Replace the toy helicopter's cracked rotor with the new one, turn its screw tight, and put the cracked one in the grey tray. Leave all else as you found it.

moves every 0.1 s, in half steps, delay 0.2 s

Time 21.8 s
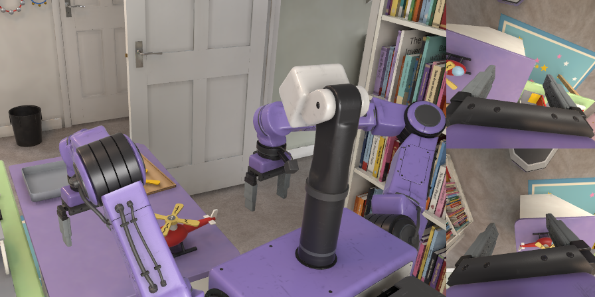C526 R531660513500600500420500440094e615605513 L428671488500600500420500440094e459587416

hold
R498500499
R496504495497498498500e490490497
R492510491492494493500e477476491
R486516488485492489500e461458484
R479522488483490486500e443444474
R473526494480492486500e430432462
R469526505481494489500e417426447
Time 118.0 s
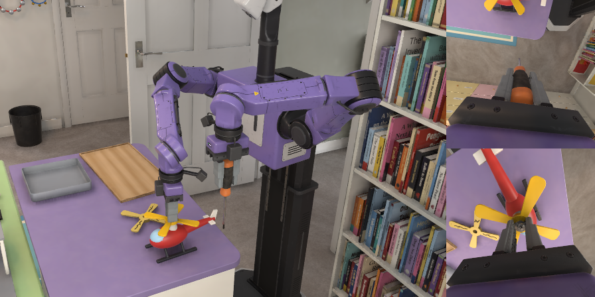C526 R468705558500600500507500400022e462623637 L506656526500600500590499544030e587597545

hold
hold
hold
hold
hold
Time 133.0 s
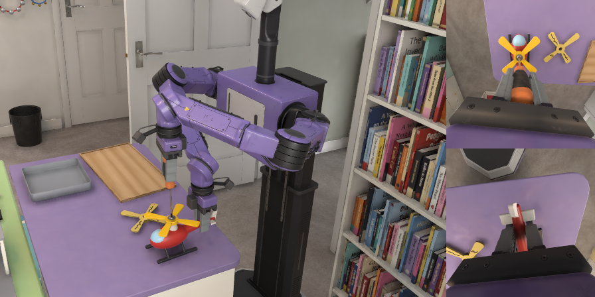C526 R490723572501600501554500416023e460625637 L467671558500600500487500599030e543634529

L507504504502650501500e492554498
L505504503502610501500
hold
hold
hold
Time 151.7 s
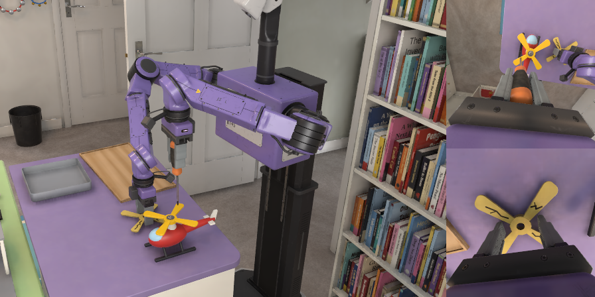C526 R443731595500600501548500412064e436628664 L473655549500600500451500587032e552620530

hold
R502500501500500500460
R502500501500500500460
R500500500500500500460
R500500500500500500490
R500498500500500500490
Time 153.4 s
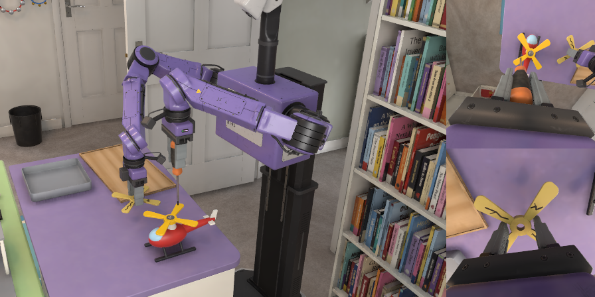C526 R431717603500600500548500412049e432622679 L473655549500600500451500587032e552620530

R384500576e485518570
R384498576e488518565
R384498576e489522556
R384500576e492524551
R384500576e492528542
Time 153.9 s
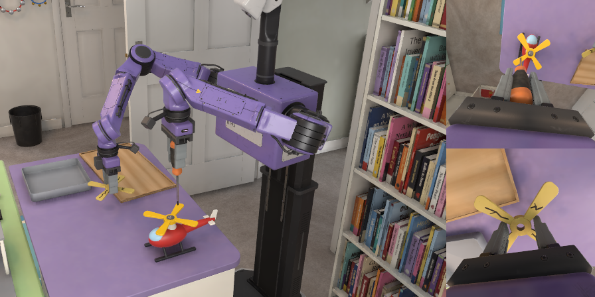C526 R407716619501600500548500412049e429626693 L473655549500600500451500587032e552620530

R384500576
R384498576
R384498576
R384498576
R388498574
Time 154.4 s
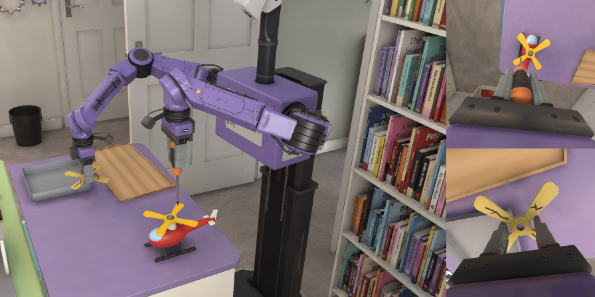C526 R383716635501600500548500412049e427631699 L473655549500600500451500587032e552620530

R396498567e494540490
R418498554e495534485
R441500538
R466500522
hold
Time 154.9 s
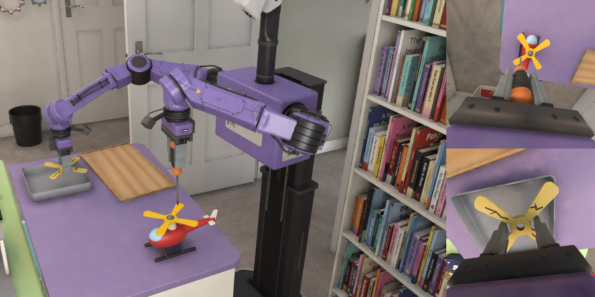C526 R362716649501600500547500412049e426638697 L473655549500600500451500587032e552620530

hold
R500498500
hold
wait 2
R500524500
R500550500
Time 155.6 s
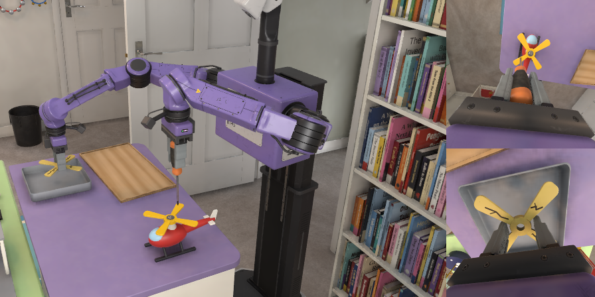C526 R359716651500600500548500412049e426639696 L473655549500600500451500587032e552620530

R502570501
R500572500499500502500
R500560500
R499542502
R499522502
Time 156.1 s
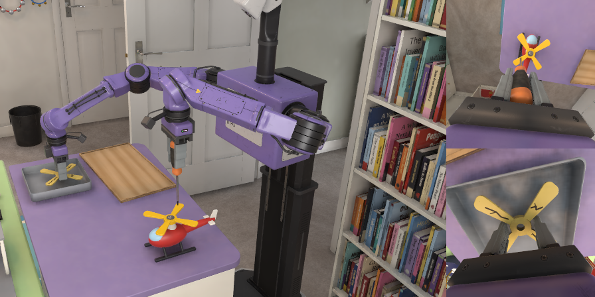C526 R359728651500600500548500412049e426644693 L473655549500600500451500587032e552620530

hold
hold
hold
R502500501500500500515
hold
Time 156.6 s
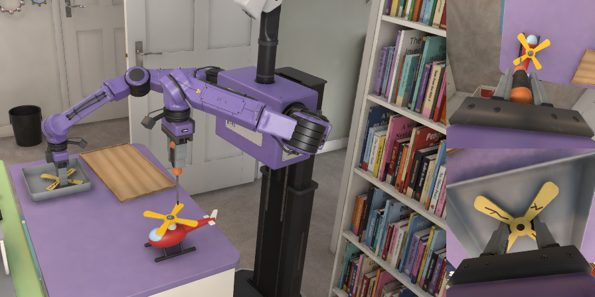C526 R359731651500600500547500412049e426646693 L473655549500600500451500587032e552620530

hold
hold
R500492500 L500500504502500501500
R501480498 L495504513504500505500
R504458498 L488510528509502508500
R506432497498502499500e503464527 L480518546518502513500
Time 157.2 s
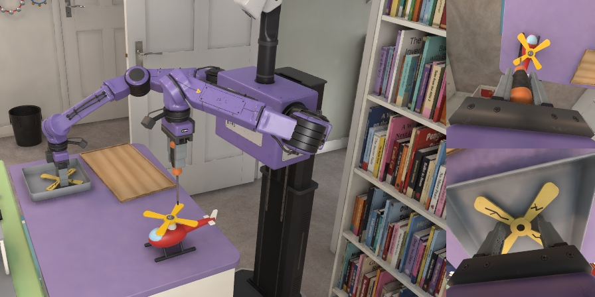C526 R359730651500600500547500412064e426645693 L473655550499600501451499587032e552620530

R521412491497512498500e502450536 L472524565524504519500
R543404481496522495500e508442546 L465530581530504524500
R567404472494534494500 L461534591533506526500
R588406463493544492500 L458534596537506528500
R604410456491552488500 L458534596536506530500
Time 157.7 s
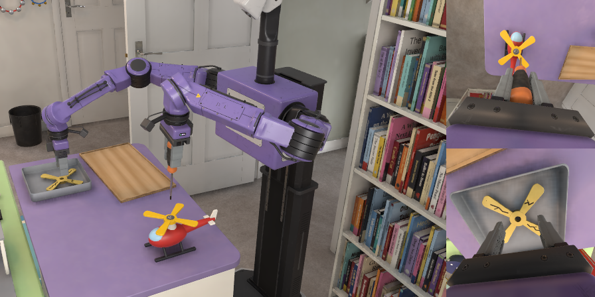C526 R363715649501600498541498409064e427635701 L467660561489598515454481587032e551627528

R612414454488556484500 L458534596536506530500e494564490
R617422450487558479500 L458534596536506530500e493568492
R622428446483560474500 L457532598538506531500e489570496
R625434443481562468500 L460530593536504530500e492562498
R630438443480562463500e513480529 L464526583531504527500e491560499
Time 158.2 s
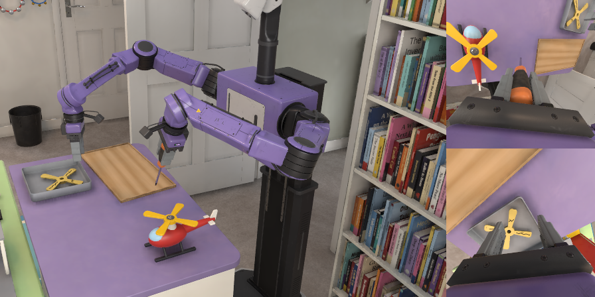C526 R384697640507599489504488401064e431622711 L459667581471587540465452580032e549640527

R631440442480562458500e520482542 L470520568525502524500
R633440443479562456500e518486541 L479516552519502518500
R632438440481560452500e518486536 L487510534
R632438440485558450500e517486531
R628440442488556449500e514490524 L499502506503500502500
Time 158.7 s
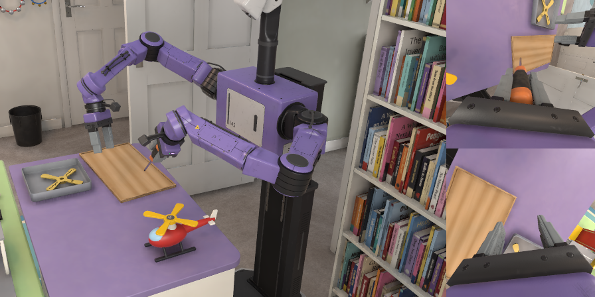C526 R411685627522592468457480412064e436618719 L452672596459572556476433570032e547649527

R624440445489552447500
R607448451490544453500
R584460463494534462500
R555474477496522475500
hold
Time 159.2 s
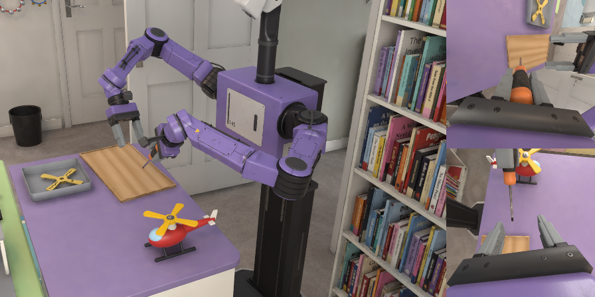C526 R435673616536579450424494435064e438615723 L452673598458570557477431568032e547650527

hold
hold
R501498498
L500498500
R501500498500500500476
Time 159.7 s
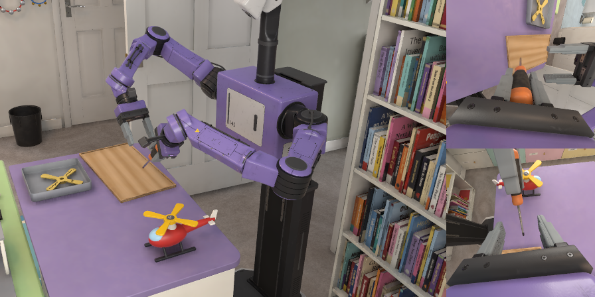C526 R440670614539575446419500441064e439615724 L452673598458571557477431569032e547650527

R507510492501502498500
R513520485
R524536475502502497500
R531546467502504497500
R532548465e485502461
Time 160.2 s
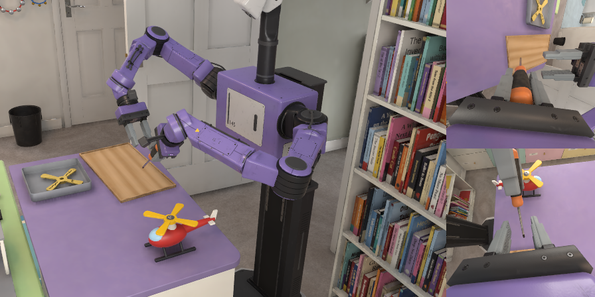C526 R442673611539575446419501442040e438614721 L452672598458571557477431569032e547650527

R528546468
R522536474
R515528481
R509516489
hold
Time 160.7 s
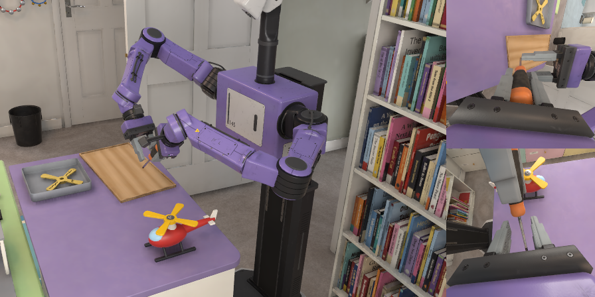C526 R447682605539575446418502443040e435614714 L452672598458571557477431569032e547650527

R501502498
hold
hold
R500500500500500500460
hold
hold
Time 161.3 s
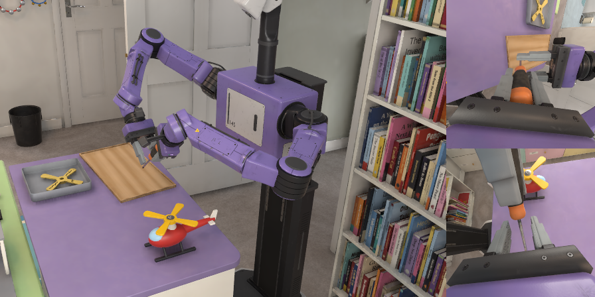C526 R448683604539575446418502443039e435614713 L452672598458571557477431569032e547650527

hold
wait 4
L500500500500500500531
hold
hold
hold
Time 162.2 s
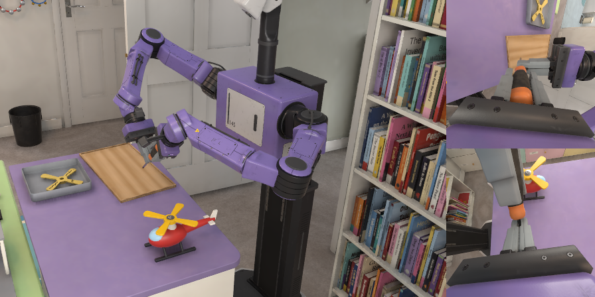C526 R448683604539575446418502443005e435614713 L452672598458571557477431569058e547650527

L507488492
L519468476
L535442456
L549420436
R499504506 L554412430e558470487
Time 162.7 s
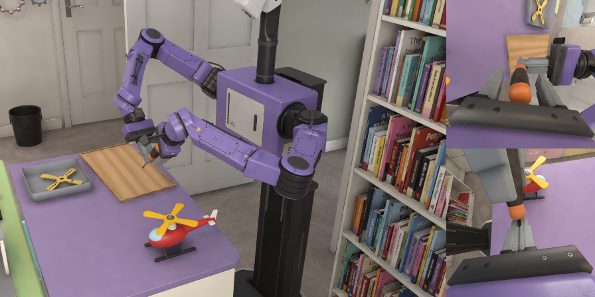C526 R448683604539575446418502443005e435614713 L454668594458571557477431568063e550648526

R492514514502500501500 L551418435e554474490
R475528534504498505500 L538438450e538482494
R459540559510496510500 L521462473
R442550584517492519500e510508543 L509484489
R431550603522488526500e515504546
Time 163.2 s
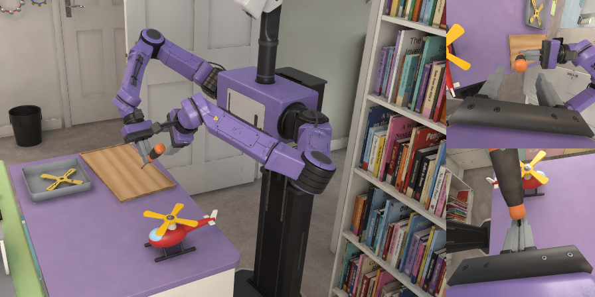C526 R445687609538577448418501442005e435616716 L463654582458570557477431569063e560643524

R425550614526486531500e518500545
R422548619529484533500e520496542
R421548621532484532500e520494537
R420546622533484531500e518500536
R423544624530484529500e519510543
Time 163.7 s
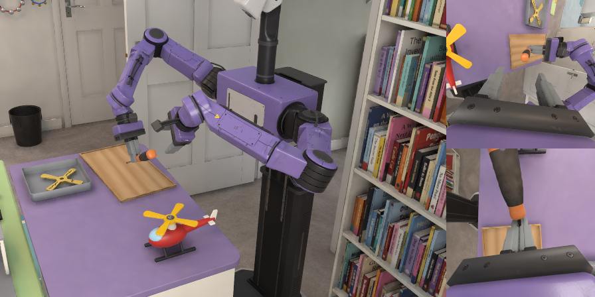C526 R430697632525590465424496435005e439616725 L463653582458570557477431569063e561643524

R427542626525484524500e520522553
R433542628520484521500e524534562
R437540628518484517500e526546566
R439540629515484513500e530556568
R440540627515484513500
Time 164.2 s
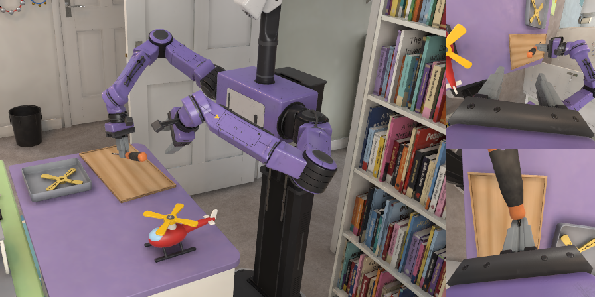C526 R415706658512598483433495426005e444622737 L463653582458570557477431568063e561643524

R441542625516484512500e528504535
R443542626516484512500e523444500
R444540625516484512500e517414475
R446540617514486512500e508422466
R453544597510490510500e498448464
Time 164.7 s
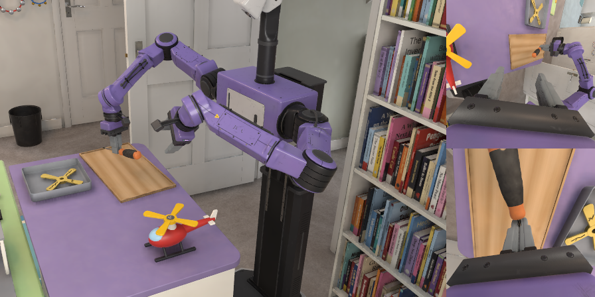C526 R403715683505600494442498418005e449621743 L463653582458571557477431569063e561643524

R466554570508492507500e485474466
R479558544e477494468
R490554522e475504472
R498542508e481510482
R499528502e487510490
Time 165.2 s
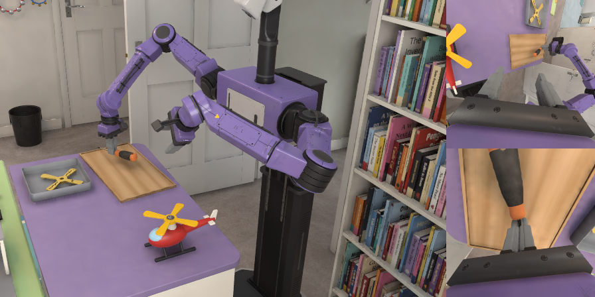C526 R397726698501600500447500415005e446615736 L463653582458571557477431569063e561643524

R501516498e493508496
R500508500e498504499
Re500502500
hold
hold
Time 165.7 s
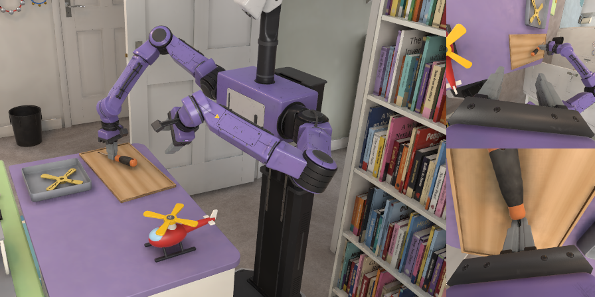C526 R397730698501600500447500415005e444617735 L463653582458571557477431569063e561643524

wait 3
R503498499 L500500500
hold
hold
R500498500
hold
hold
R500498500502500501540
R500498500502500501540
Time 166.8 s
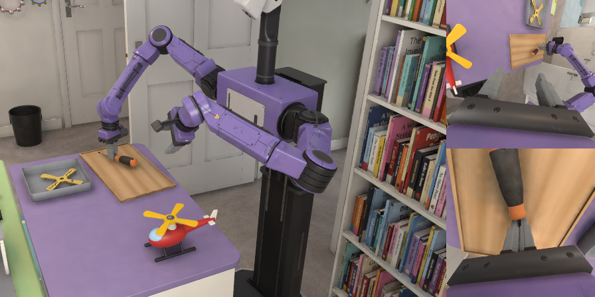C526 R397730698501600500447500415005e445617735 L463653582458571557477431569063e561643524

R500500500500500500525
hold
hold
hold
R500490500
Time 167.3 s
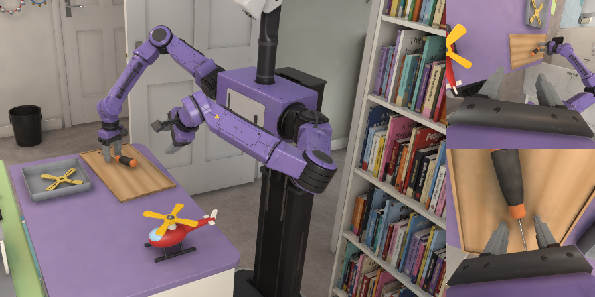C526 R397730698501600500447500415050e444617734 L463653582458571557477431569063e561643524

R503474499
R503446499e519454488
R503418499e529424470
R500390500e542404455
R500372500e553396448
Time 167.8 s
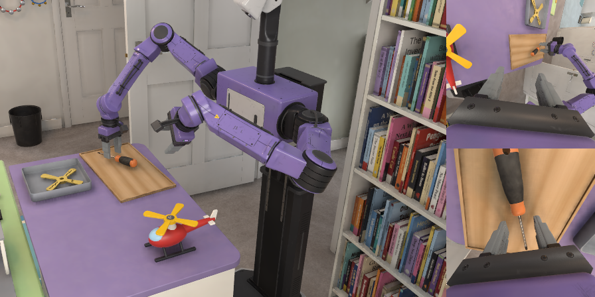C526 R397723698501600500447500415050e447610733 L463653582458571557477431569063e561643524

R500374500e557408450
R500390500e552424454
R500424500e537450464
R500458500
hold
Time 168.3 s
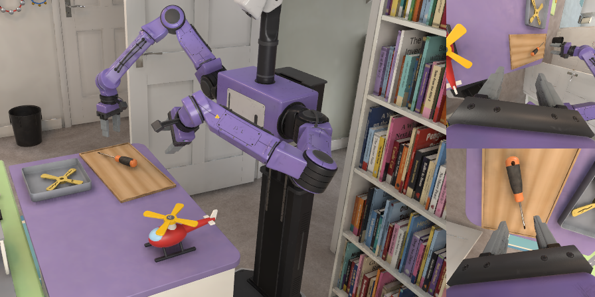C526 R397699698500600500447500415050e458592723 L463653582458570557477431569063e561643524

hold
hold
hold
hold
hold
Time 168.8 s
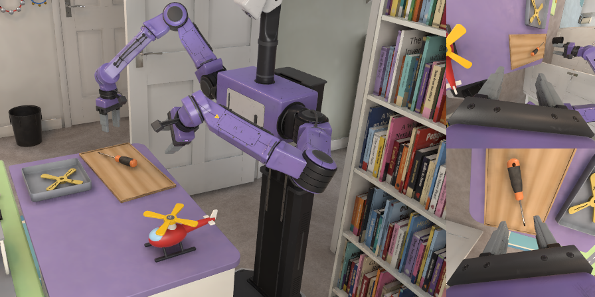C526 R397697698501600500447500415050e459591722 L463653582458571557477431569063e561643524

hold
hold
hold
hold
hold
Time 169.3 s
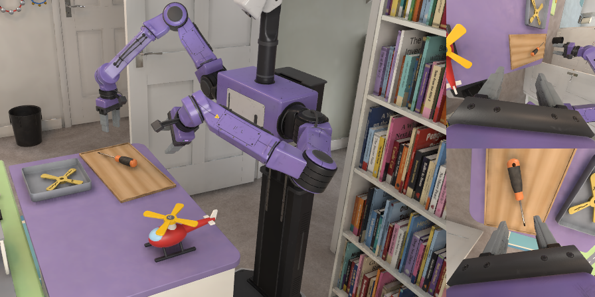C526 R397697698501600500447500415050e458591722 L463653582458571557477431569063e561643524

done
